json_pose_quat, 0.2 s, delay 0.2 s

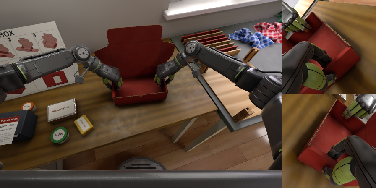R 508 -111 847, 0 2 -100, -14 99 2, 3, tips 16 35 123, 23 52 124, 7 53 122, -10 43 56, -22 41 51. L 481 131 854, 1 0 -100, 6 100 0, 5, tips 15 -34 124, 23 -56 124, 7 -52 125, -10 -43 56, -22 -42 51. Base. Head 0 57. Camera 89 1 1407, 54 0 -84, 0 -100 0
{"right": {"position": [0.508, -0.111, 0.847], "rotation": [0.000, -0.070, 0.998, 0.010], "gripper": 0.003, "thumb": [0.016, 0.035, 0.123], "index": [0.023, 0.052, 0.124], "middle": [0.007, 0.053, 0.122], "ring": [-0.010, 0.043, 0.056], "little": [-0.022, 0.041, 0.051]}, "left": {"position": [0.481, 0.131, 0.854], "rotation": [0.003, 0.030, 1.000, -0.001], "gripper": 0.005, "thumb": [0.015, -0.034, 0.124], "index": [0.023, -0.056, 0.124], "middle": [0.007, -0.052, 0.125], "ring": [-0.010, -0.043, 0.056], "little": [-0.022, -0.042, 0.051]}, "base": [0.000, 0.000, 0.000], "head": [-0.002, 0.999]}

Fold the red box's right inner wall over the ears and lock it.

{"right": {"position": [0.506, -0.112, 0.829], "rotation": [-0.005, -0.070, 0.997, 0.006], "gripper": 0.009, "thumb": [0.015, 0.030, 0.123], "index": [0.023, 0.057, 0.124], "middle": [0.007, 0.057, 0.123], "ring": [-0.010, 0.044, 0.056]}, "left": {"position": [0.482, 0.131, 0.854], "rotation": [0.002, 0.030, 1.000, -0.001], "gripper": 0.000, "thumb": [0.014, -0.048, 0.119], "index": [0.023, -0.054, 0.122], "middle": [0.006, -0.042, 0.120]}}
